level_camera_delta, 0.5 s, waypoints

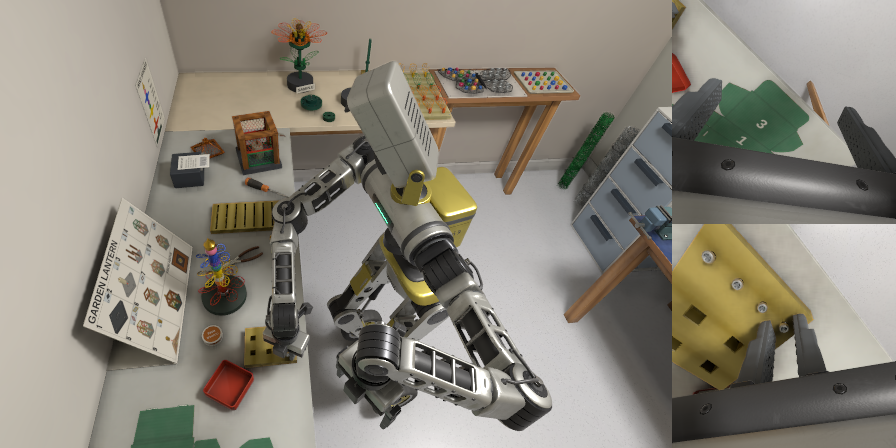R -75 1088 463, 0 100 0, 92 0 -39, 19. L 93 786 255, 0 100 0, 65 0 -76, 110. Base. Camera 1925, 4 76 65, 100 -5 0

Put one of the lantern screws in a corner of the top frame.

R500500500500499500488 L500500500 B500500500
